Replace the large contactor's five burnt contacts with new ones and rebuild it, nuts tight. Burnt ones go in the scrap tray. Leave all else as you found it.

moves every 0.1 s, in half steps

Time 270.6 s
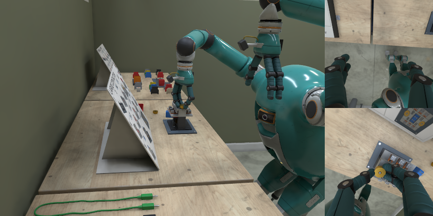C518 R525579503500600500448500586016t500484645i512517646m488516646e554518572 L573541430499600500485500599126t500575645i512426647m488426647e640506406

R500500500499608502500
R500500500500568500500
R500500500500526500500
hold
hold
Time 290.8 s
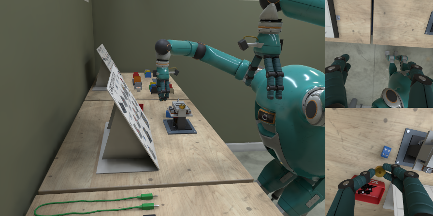C518 R504583548500600500545500411016t500484645i512516646m488517646e552535605 L573541430499600500485500599126t500575645i512426647m488426647e640506406

R527454471500396500500
R530458467501394498500
R532462464500394497500e497488480
R533466460498396499500e497488480
R536472459500396500500e497490480
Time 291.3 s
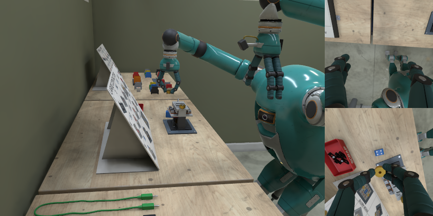C518 R513572539500600500599500487016t500484645i512516646m488517646e552532600 L573540430499600500485500599126t500575645i512426647m488426647e640506406

R540484457500396500500e493498477
R541494453500396497500e493502477
R539500455500396497500e491506476
R538502456498400499500e490510477
R529508469500426500500e492510484
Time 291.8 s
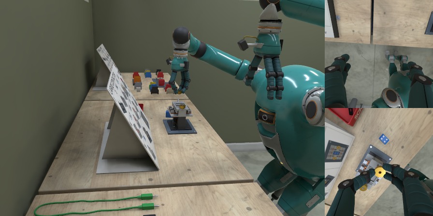C518 R523570527500600500567500574016t500484645i512516646m488517646e549533594 L573540430499600500485500599126t500575645i512426647m488426647e640506406

R516514482500458500500
R508510493498482499500
R501504498
hold
hold
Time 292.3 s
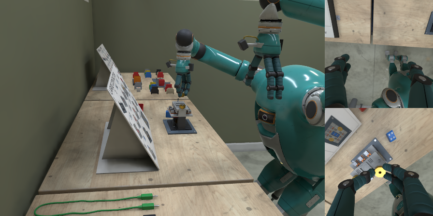C518 R525572524500600499551501586016t500484645i512516646m488517646e549534593 L573540430499600500485500599126t500575645i512426647m488426647e640506406

hold
R491500506
R482502511
R480506513
R484508508
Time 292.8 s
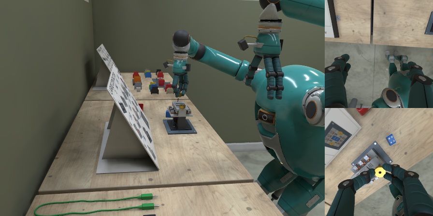C518 R522573526500600499551500586016t500484645i512516646m488517646e548535594 L573540430499600500485500599126t500575645i512426647m488426647e640506406

R489508504
R496510502
R500512500
R500514500
R500514500
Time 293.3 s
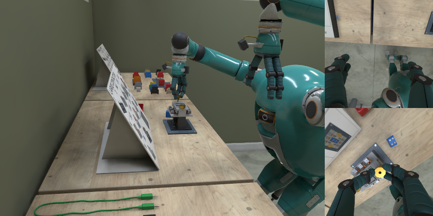C518 R521576527500600499552501586016t500484645i512516646m488517646e548537594 L573540430499600500485500599126t500575645i512426647m488426647e640506406

R500518500
R500518500
hold
R499502502
hold
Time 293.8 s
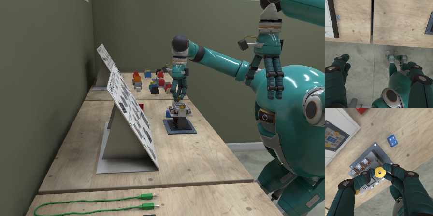C518 R521578527500600499551500586016t500484645i512516646m488517646e548538595 L573540430499600500485500599126t500575645i512426647m488426647e640506406

R499500502502508501500
R499500502502546501500e504488501
R497498500502586501500
R498498503499608502500
R498498503499612502500e508482506
